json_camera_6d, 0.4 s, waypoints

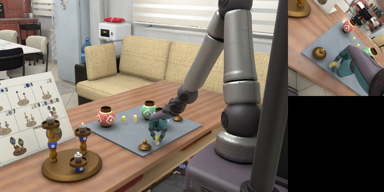R 55 169 1182, -2 95 31, -80 -20 56, 3, tips 15 34 124, 16 60 125, 6 44 71, -10 40 63, -21 39 57. Base. Camera 566, 2 -95 -31
{"arm": {"position": [0.055, 0.169, 1.182], "rotation": [-0.594, 0.234, -0.770, -0.804, -0.201, 0.559], "gripper": 0.003, "thumb": [0.015, 0.034, 0.124], "index": [0.016, 0.060, 0.125], "middle": [0.006, 0.044, 0.071], "ring": [-0.010, 0.040, 0.063], "little": [-0.021, 0.039, 0.057]}, "base": [0.000, 0.000, 0.000]}

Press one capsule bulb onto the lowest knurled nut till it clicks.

{"arm": {"position": [0.049, 0.131, 1.165], "rotation": [-0.594, 0.235, -0.770, -0.804, -0.202, 0.559], "gripper": 0.000, "thumb": [0.016, 0.044, 0.121], "index": [0.018, 0.049, 0.121], "middle": [0.006, 0.044, 0.067], "ring": [-0.010, 0.040, 0.059], "little": [-0.020, 0.039, 0.053]}, "base": [0.000, 0.000, -0.001]}
